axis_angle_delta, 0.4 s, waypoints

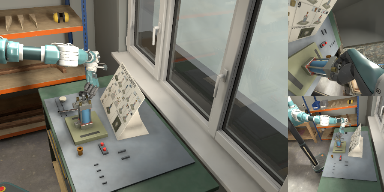R 422 -424 1001, -48 26 -84, -49 -87 1, 13, tips 15 27 124, 15 64 125, 7 44 68, -10 41 60, -22 39 55. Base. Camera -697 -1204 1920, 77 31 -56, 40 -91 6

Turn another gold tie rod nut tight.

position: 0.1 0.2 0.0; rotation: 0.01 0.01 1.00 16.7; gripper: 1.0; thumb: 0.0 0.1 0.1; index: 0.0 0.0 0.1; middle: 0.0 0.0 0.6; ring: 0.0 -0.2 0.4; little: 0.1 0.0 0.3
base: 0.0 0.0 0.0
